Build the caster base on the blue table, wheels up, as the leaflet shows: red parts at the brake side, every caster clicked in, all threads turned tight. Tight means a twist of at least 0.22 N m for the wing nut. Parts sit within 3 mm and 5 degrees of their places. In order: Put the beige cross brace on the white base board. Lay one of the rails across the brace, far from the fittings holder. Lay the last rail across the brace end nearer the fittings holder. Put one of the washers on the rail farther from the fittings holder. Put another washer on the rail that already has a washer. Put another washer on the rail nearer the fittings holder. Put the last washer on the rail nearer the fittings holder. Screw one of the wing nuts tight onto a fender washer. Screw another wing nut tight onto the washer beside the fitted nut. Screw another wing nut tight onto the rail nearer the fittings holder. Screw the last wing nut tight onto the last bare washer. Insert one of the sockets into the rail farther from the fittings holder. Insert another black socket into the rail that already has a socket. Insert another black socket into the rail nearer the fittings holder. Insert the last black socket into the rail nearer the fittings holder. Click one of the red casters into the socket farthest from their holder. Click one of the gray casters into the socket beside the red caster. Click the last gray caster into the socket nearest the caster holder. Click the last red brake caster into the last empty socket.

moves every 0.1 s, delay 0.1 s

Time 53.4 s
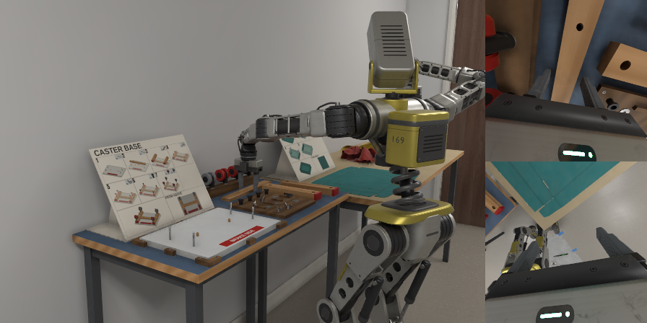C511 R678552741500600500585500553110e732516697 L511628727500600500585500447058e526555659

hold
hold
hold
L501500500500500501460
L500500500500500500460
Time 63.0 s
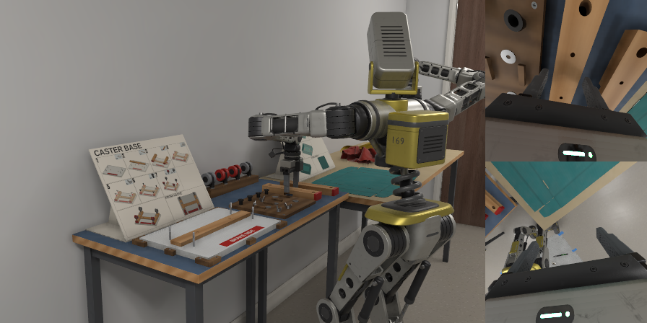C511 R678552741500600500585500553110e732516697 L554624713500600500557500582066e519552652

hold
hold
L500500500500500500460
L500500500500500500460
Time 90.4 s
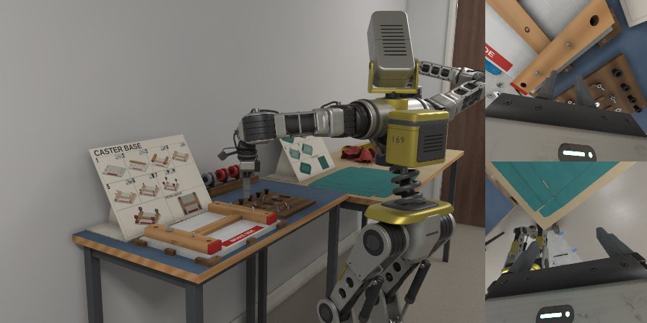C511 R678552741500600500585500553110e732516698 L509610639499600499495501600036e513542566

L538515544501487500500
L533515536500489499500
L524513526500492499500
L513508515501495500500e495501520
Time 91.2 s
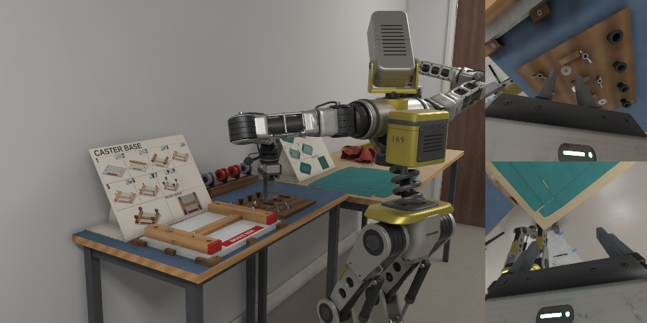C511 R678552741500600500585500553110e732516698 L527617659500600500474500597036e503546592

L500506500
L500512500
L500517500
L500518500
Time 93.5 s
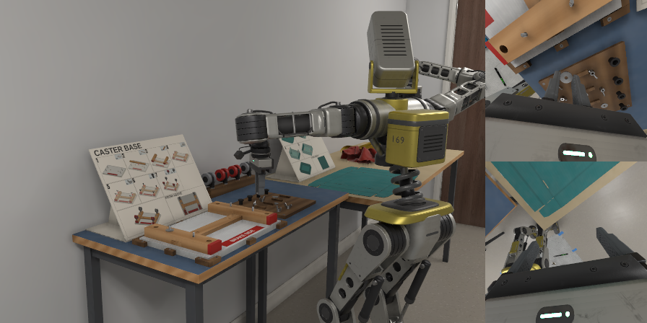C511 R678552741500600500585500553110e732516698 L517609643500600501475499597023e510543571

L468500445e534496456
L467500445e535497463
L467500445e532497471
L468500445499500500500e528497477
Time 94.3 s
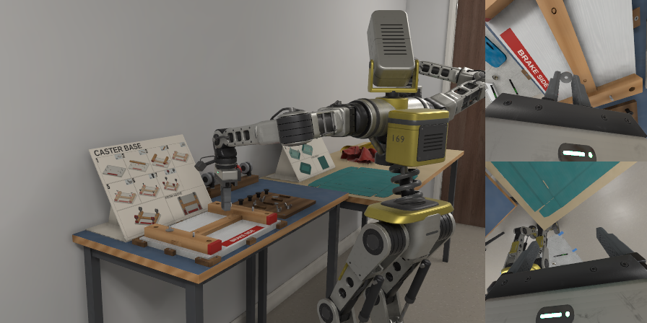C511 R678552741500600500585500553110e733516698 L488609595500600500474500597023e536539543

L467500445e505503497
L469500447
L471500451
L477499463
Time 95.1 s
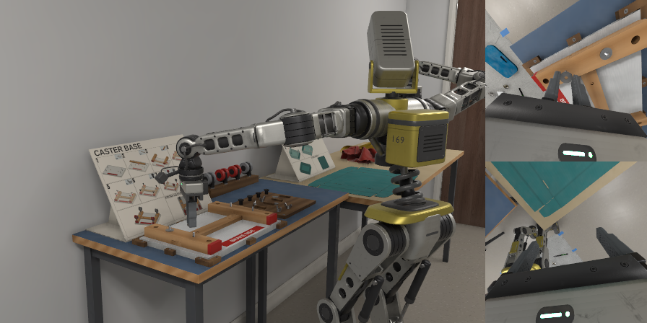C511 R678552741500600500585500553110e732516698 L467609560500600500474500597023e536540543

hold
L504509502
L507517503
L505515502
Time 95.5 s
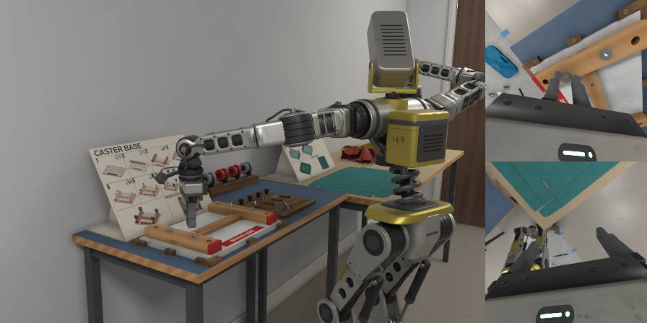C511 R678552741500600500585500553110e732516698 L467609560500600500475500597023e536540543

L501510500
L500509500
L500509500
L500506500
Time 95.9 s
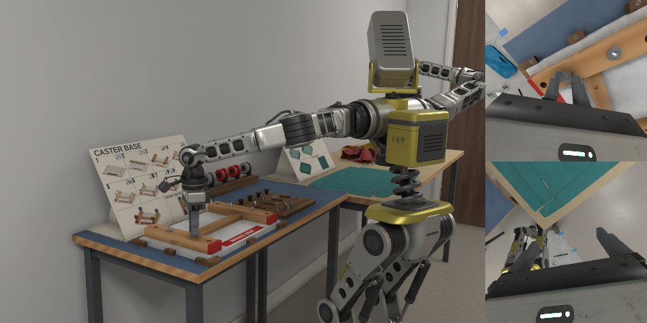C511 R678552741500600500585500553110e732516698 L469616560500600500475500597023e536541543

hold
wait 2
L500500500500500500513
hold
hold
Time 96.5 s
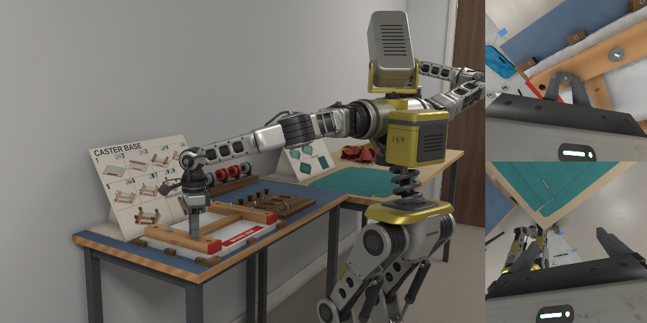C511 R678552741500600500585500553110e732516698 L469618560500600500475500597023e535541543

hold
hold
hold
L500495500
L500487500
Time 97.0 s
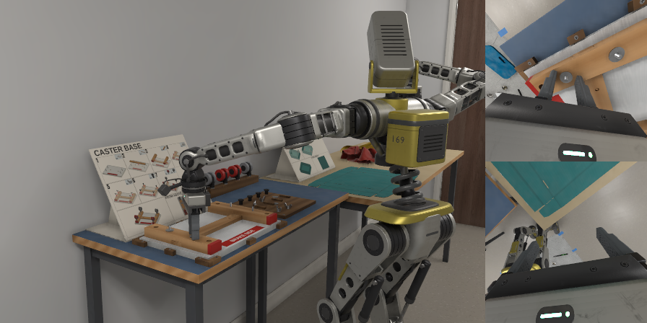C511 R678552741500600500585500553110e732516698 L469618560500600500475500597036e535541543

L503482504e504500497
L506481512
L511485524
L519493537
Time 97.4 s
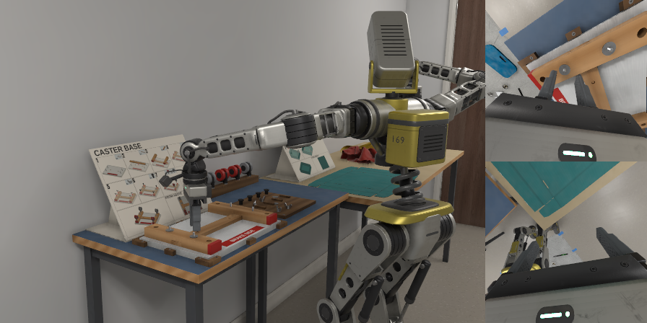C511 R678552741500600500585500553110e732516698 L469612562500600500474500597036e537540542

L524499549
L527500556
L529500559e490502506
L530500559501500499500e486504509
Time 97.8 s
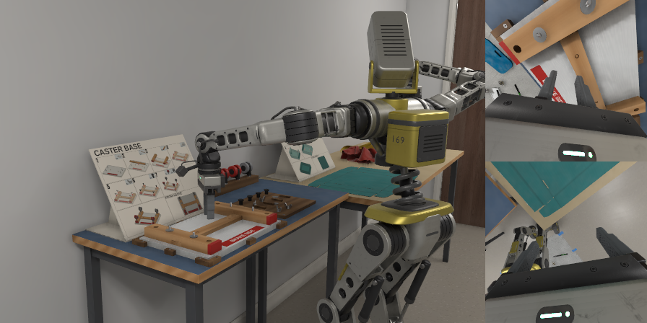C511 R678552741500600500585500553110e732516698 L480609582500600499474500597036e538538542

L529500559e480503514
L529501559e476504517
L529500559
L529500559
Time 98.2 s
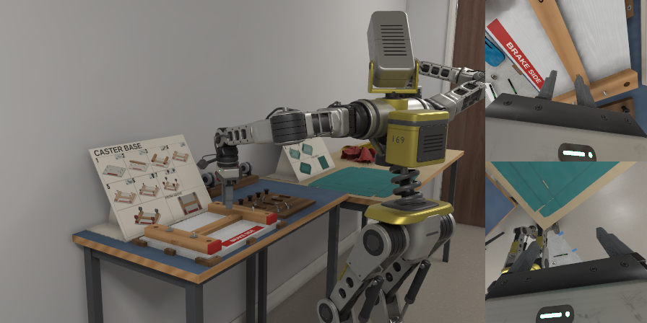C511 R678553741500600500585500553110e732516698 L493609608500600500475500597036e530540547

L529501559
L529501560
L530502559
L530503559
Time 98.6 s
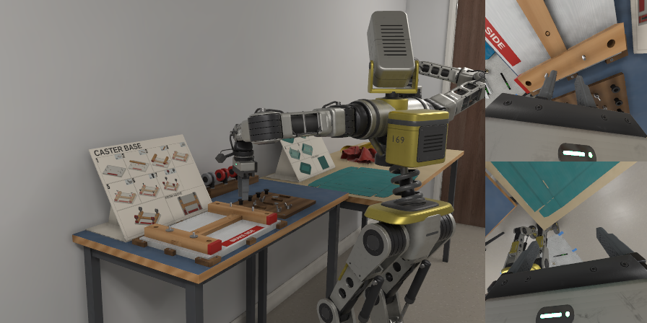C511 R678552741500600500585500553110e732516698 L506609633500600500475500597036e515541563

L529505559
L529508559e479507566
L529509559e485504566
L528509559
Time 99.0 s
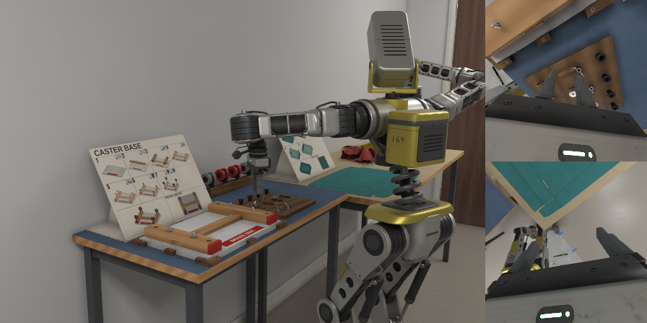C511 R678552741500600500585500553110e732516698 L517611655500600500474500597036e504545589

L528509558
L528509556
L524508547
L517506534
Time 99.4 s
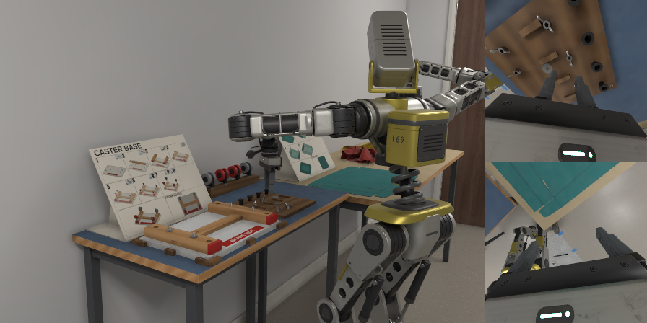C511 R678552741500600500585500553110e732516698 L531616683500600499474501597036e503548618

L509503520
L504501508
hold
L500500500
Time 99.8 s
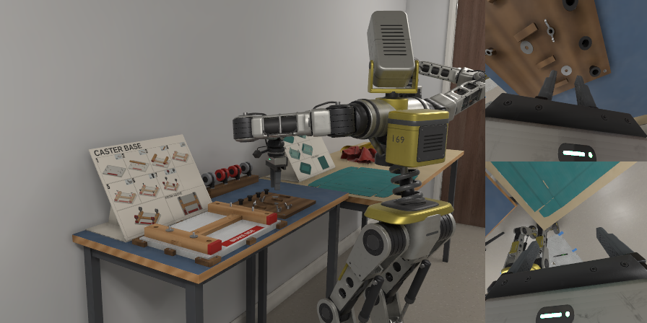C511 R678552741500600500585500553110e733516698 L536617693500600500474500597036e506550629

hold
L500504500
L500509500
L500515500
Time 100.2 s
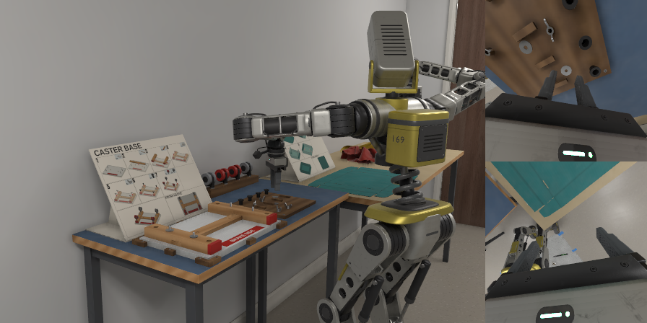C511 R678552741500600500585500553110e733516698 L536618693500600500474500597036e506551629

L500518501
L500517500500500501500e502504504
L500512500
L500506501
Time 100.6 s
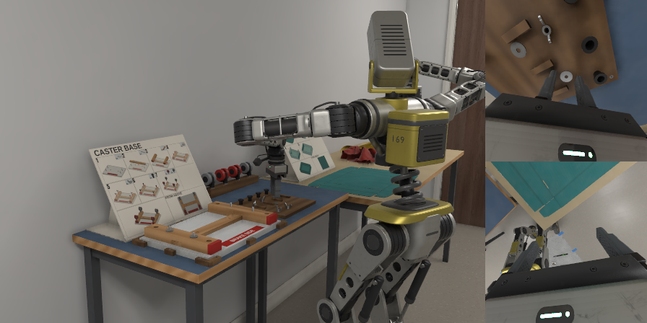C511 R678552741500600500585500553110e733516698 L536625693500600500474500597036e507553630

L500503500
hold
hold
L500502500500500500464
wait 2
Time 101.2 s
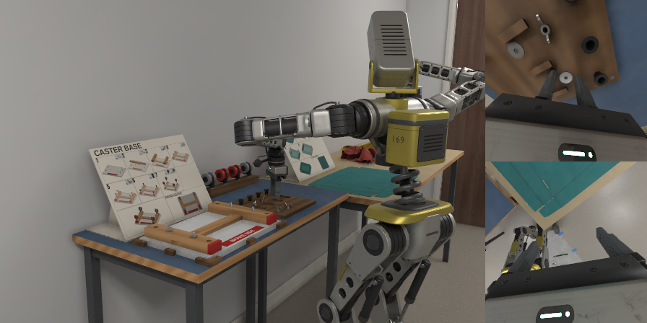C511 R678552741500600500585500553110e732516698 L536626694500600500475500597035e507554630

hold
L499498500
L499492500
L498478497
L495463492
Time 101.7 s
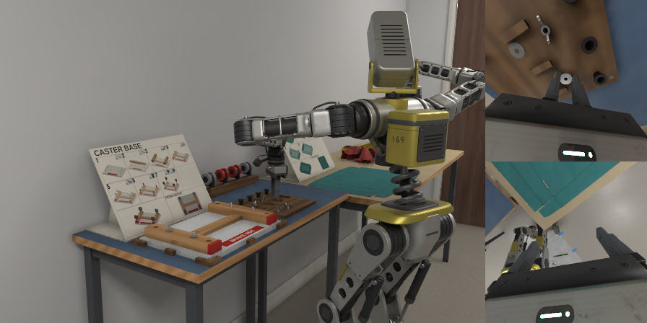C511 R678553741500600500585500553110e733516698 L536625694500600500475500597022e507553630

L487462482
L476472468
L468485457
L464494451e495491443
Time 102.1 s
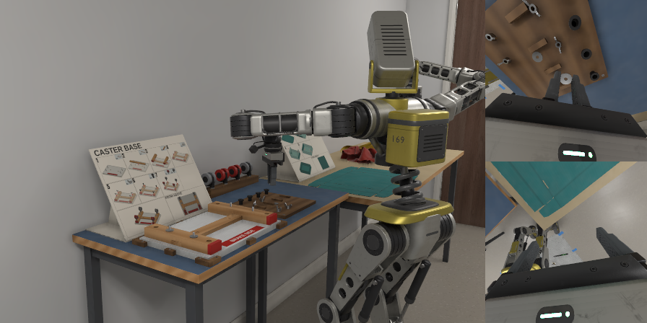C511 R678553741500600500585500553110e733516698 L530611686499600501475499597022e503547619

L463499449
L462500448
L462501448
L462500449
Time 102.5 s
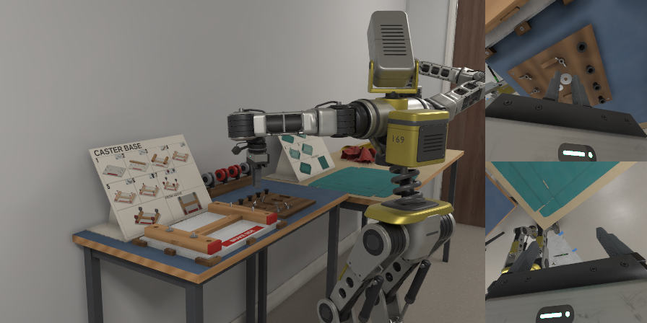C511 R678552741500600500585500553110e733516698 L514609664500600501475499597022e503544593

L463500450
L464500451
L470501459
L478500470
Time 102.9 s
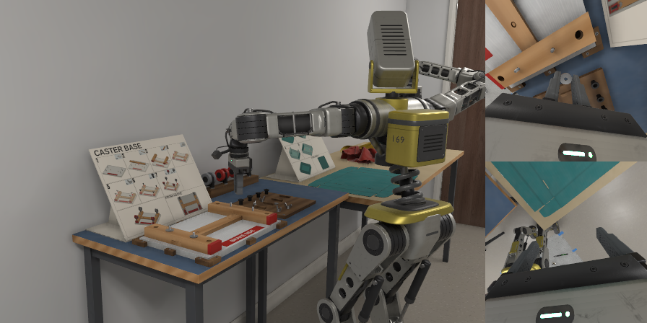C511 R678552741500600500585500553110e733516698 L498609643500600501475499597022e510542572

L487500483
L495500493
hold
hold
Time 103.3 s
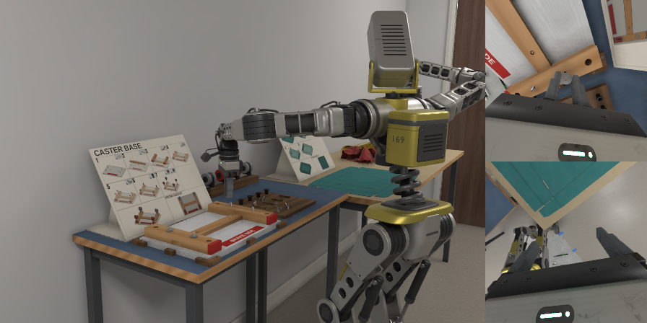C511 R678552741500600500585500553110e733516698 L492609634500600500475500597022e513542566

L503509501
L504517502500500499500
L503516501
L501511500
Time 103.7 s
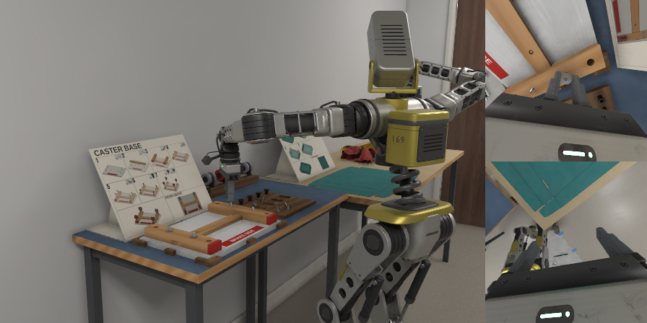C511 R678552741500600500585500553110e733516698 L493613634500600500475500597022e513542567

L500509500
L500509500
L500506500
hold
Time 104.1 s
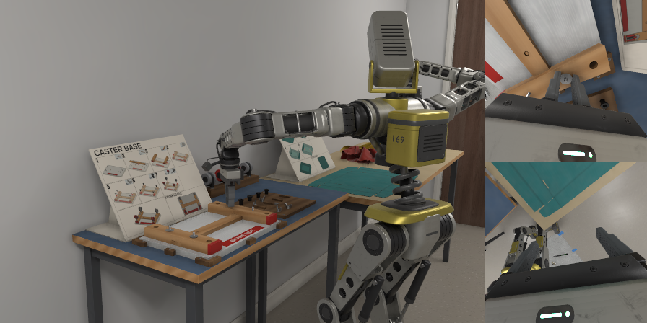C511 R678552741500600500585500553110e733516698 L493617634501600500475500597022e512542568

hold
L500501500500500500515
hold
hold
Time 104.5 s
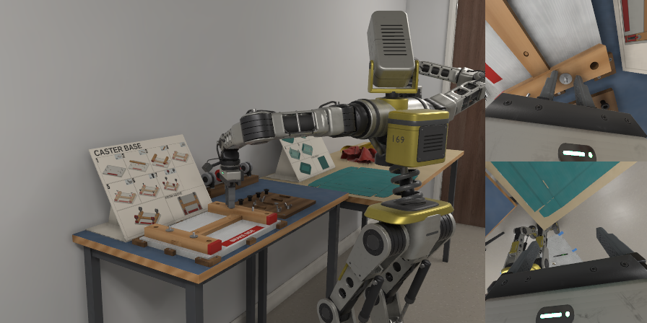C511 R678552741500600500585500553110e733516698 L493618634500600500474500597037e512542568

hold
L500496500
L500488500
L503481503500499500500
L508479507
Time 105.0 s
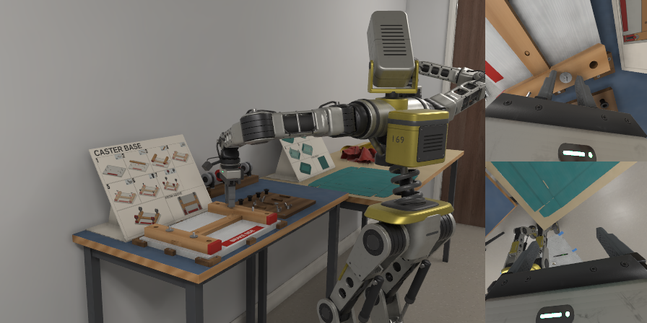C511 R678552741500600500585500553110e732516698 L493615634500600500474500597037e512542567

L516485514500498500500
L525494523500497500500
L534501532500496500500
L541505537500495500500
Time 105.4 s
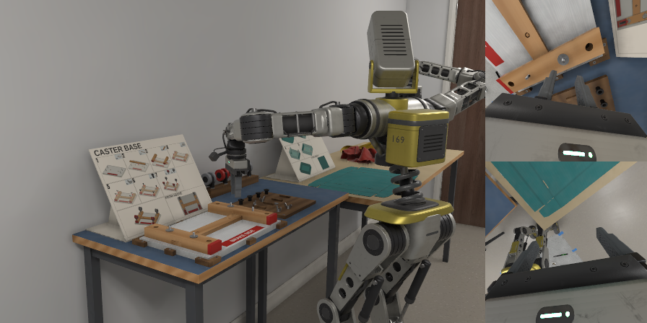C511 R678552741500600500585500553110e732516698 L500609640500600500472500596037e511542570

L544508539500495500500e483505541
L545511540500495500500e484504547
L543512539500494500500
L541512537500494499500
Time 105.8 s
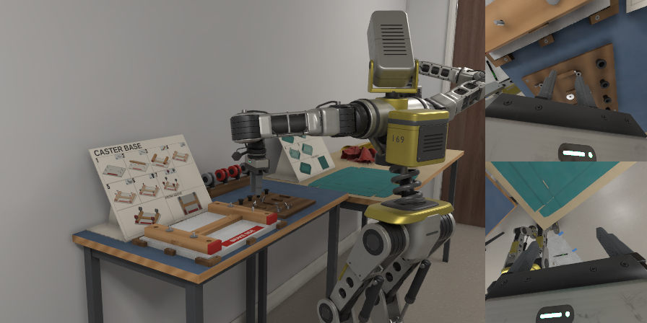C511 R678552741500600500585500553110e733516698 L518612657500600500465500594037e504544587

L535510531500496499500
L525508522501497500500
L515505513
hold
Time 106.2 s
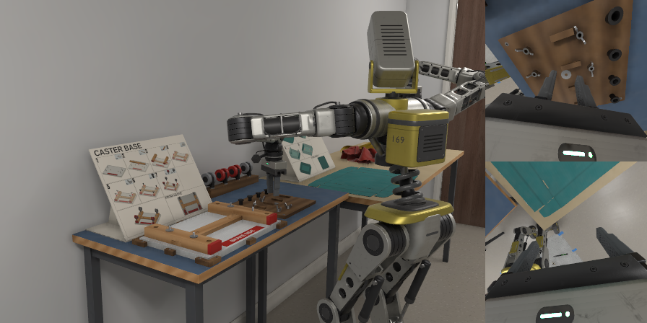C511 R678552741500600500585500553110e732516698 L532617669500600499459501591037e502549606

hold
hold
hold
L500506500
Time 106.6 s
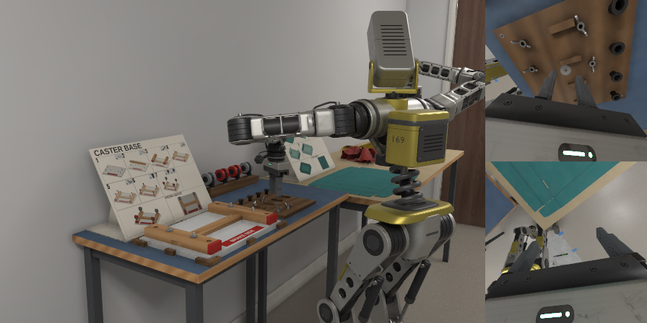C511 R678552741500600500585500553110e732516698 L535617671500600500458500591037e502549608

L500512500
L501517499
L500518499
L500515500
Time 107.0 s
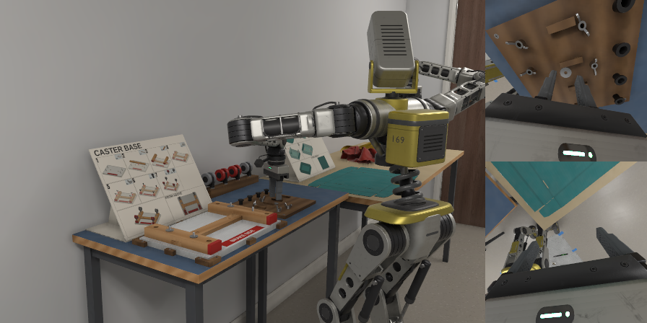C511 R678552741500600500585500553110e732516698 L535622671500600500458500591037e502551608

L500510500e500499503
Le500497503
hold
L500502500
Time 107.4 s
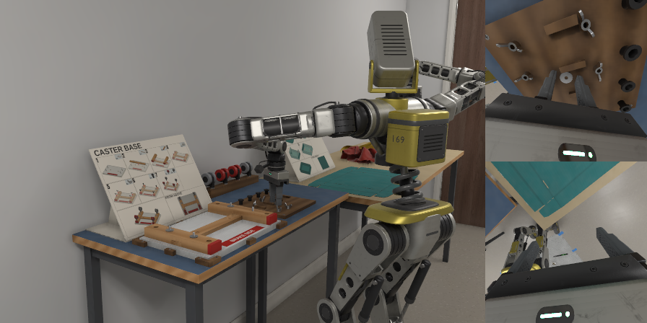C511 R678552741500600500585500553110e733516698 L535626671500600500458500591037e503551609

hold
L500502500500500500463
hold
L500502500
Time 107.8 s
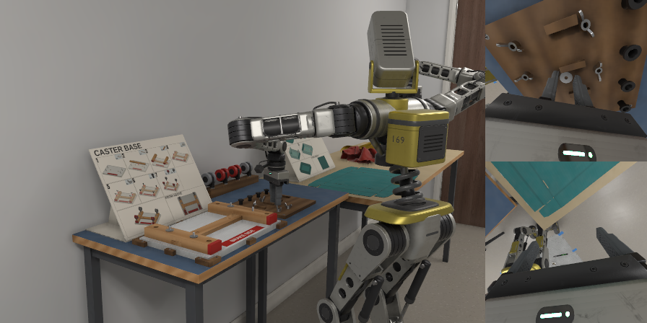C511 R678552741500600500585500553110e732516698 L535626671500600500458500591022e503551609

hold
L499500501
L499495501
L499486500
L497471496
L494462488
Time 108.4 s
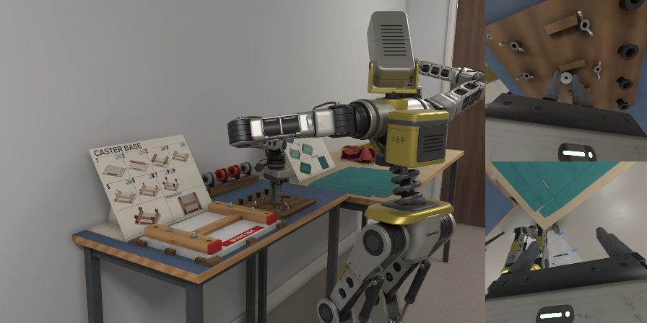C511 R678552741500600500585500553110e732516698 L535624671500600500458500591022e502551609

L488467474
L482477461
L477489452
L475497448
